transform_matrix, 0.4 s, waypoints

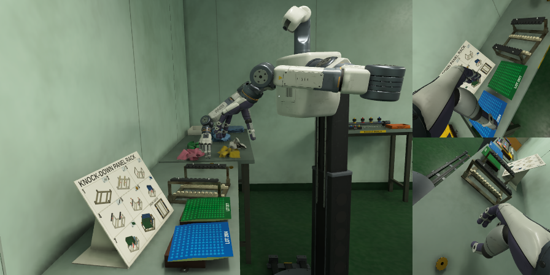R 374 -515 927, 0 1 -100, 37 93 1, 42, tips 15 19 124, 23 75 125, 6 76 125, -10 40 66, -22 39 60. L 476 294 1174, 0 -1 -100, -64 77 -1, 96, tips 15 12 123, 21 -106 124, 4 -106 125, -13 -107 122, -28 -104 102. Base. Camera 816 1234 1336, -24 -96 -16, -97 25 -5
right matrix: -0.927 0.374 -0.001 0.374 0.374 0.927 0.009 -0.515 0.004 0.008 -1.000 0.927; gripper: 0.042; thumb: 0.015 0.019 0.124; index: 0.023 0.075 0.125; middle: 0.006 0.076 0.125; ring: -0.010 0.040 0.066; little: -0.022 0.039 0.060
left matrix: -0.768 -0.640 0.001 0.476 -0.640 0.768 -0.006 0.294 0.003 -0.005 -1.000 1.174; gripper: 0.096; thumb: 0.015 0.012 0.123; index: 0.021 -0.106 0.124; middle: 0.004 -0.106 0.125; ring: -0.013 -0.107 0.122; little: -0.028 -0.104 0.102
base: 0.000 0.000 0.000

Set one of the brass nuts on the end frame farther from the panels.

right matrix: -1.000 0.007 0.000 0.324 0.007 1.000 0.004 -0.573 0.000 0.004 -1.000 0.883; thumb: 0.015 0.018 0.124; index: 0.023 0.076 0.125; little: -0.021 0.039 0.060
left matrix: -0.765 -0.644 -0.003 0.477 -0.644 0.765 -0.003 0.295 0.004 0.000 -1.000 1.174
